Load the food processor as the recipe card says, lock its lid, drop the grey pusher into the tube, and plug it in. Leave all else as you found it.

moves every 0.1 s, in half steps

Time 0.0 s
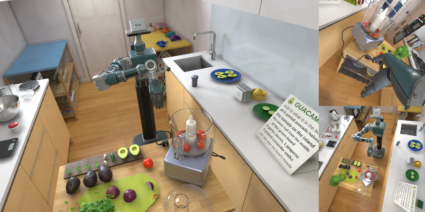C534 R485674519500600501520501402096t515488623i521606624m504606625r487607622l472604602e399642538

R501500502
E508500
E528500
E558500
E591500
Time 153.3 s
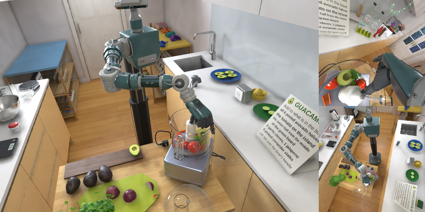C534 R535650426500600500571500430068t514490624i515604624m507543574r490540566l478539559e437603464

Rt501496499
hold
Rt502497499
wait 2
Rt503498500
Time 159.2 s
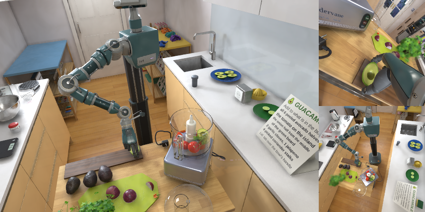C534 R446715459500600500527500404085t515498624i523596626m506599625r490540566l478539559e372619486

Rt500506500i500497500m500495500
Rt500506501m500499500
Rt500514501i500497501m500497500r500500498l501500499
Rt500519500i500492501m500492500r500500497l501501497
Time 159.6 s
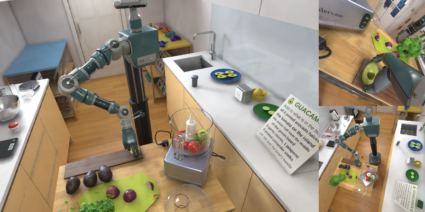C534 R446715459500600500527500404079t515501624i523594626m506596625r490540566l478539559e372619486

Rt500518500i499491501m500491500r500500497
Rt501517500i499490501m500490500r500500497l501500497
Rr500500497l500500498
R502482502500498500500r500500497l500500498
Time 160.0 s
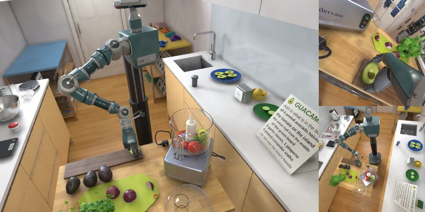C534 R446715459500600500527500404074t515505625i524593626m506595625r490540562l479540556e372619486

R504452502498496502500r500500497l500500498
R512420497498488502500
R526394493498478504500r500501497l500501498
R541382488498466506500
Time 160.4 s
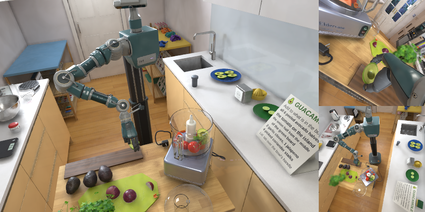C534 R449700458499600499536500407073t515505625i524592626m506594626r490541558l479540553e368612487

R553378485496456506500
R559378483494450506500r499501499l500501499
R559378483494448506500e505462490
R559380483494448508500
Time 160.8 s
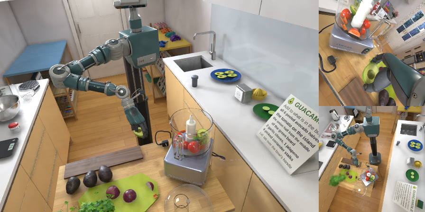C534 R460674454495600495566500425073t515505625i524592626m506594626r490542557l478541551e368604486

R559380483492448506500r500501499
R563384483492446506500
R571388480492446504500
R585402478492444504500
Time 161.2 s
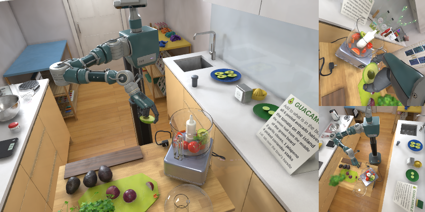C534 R474649449494599488590500456073t515505625i524592626m506594626r490542556l478542551e375599479

R597418471492442504500
R608438467490440502500
R618458464490442500500
R622478464490444500500
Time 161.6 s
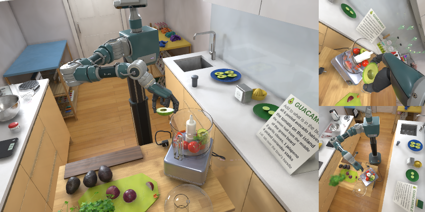C534 R497635440499598480600501498073t515505625i524592626m506594626r490542556l478542551e396596468

R624492462490446499500
R616512464492450496500e625508478
R604534467492456496500
R579554474492468498500
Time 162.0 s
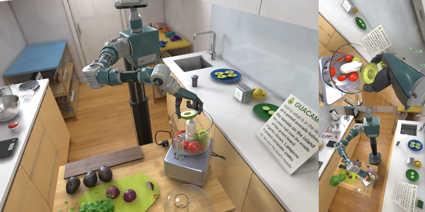C534 R523637431509597476594500535073t515505625i524592626m506594626r490543556l478542551e423598463

R549574486496480498500
R524584493496488498500
R506588500
R500578504e506538506
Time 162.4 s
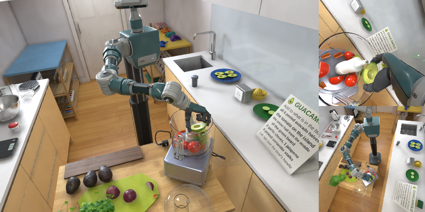C534 R530654429512596475590500545073t515505625i524592626m506594626r490543556l478542551e432607464

R500562504e510528503
R502540504500500500500e510518503
R500520504
hold
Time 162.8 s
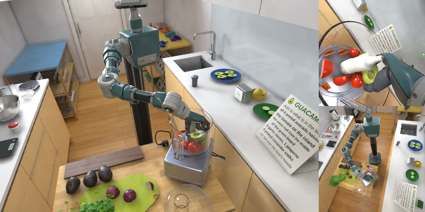C534 R530664429512596476590500544073t515505625i524592626m506594626r490543556l478542551e433611465

R500498504
hold
hold
Rt501508500i500496500m500496500
Rt500499500i500499500m500499500
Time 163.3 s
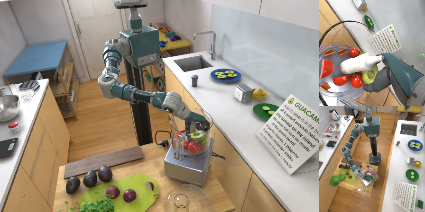C534 R530664429512596475590500544073t515505625i524592626m506594626r490543556l478542551e433611465

R500496504i500501500m500501500
Rt500499500i500502500m500502500
Rt500499500i500502500m500503500
Rt500498500i500503500m500503500
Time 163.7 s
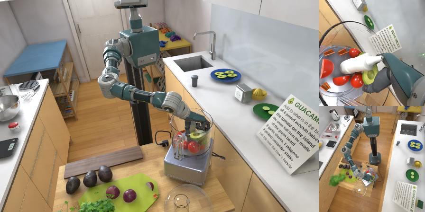C534 R530664429512596475590500544079t515502624i524595626m506597626r490543556l478542551e433611465

hold
hold
Rt500497500i500499500r500499502l500500501
R500498504m500498500r500497503l500500503
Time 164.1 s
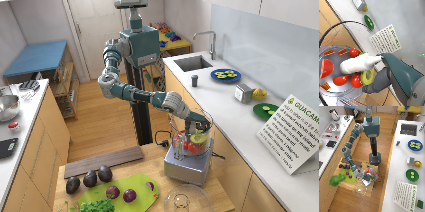C534 R530664429512596475590500544084t515499624i524596626m506599626r490542557l478542552e433611465

R500482504r500499506l500499504
R500454504t500499500r500499504l501498505
R501424514500508500500i500501500l500499503
R499404530504522502500r500500502l500500502
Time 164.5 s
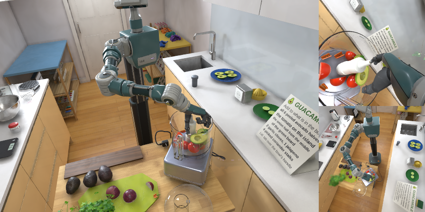C534 R530652430511596475591500540084t515497624i524596626m506597626r490540562l478540557e431607464

R498404546506538502500r500500502l500500502e472436493
R499426560508550502500r500500502
R499448568510556501500r500500502
R501462570510558501500r500500502
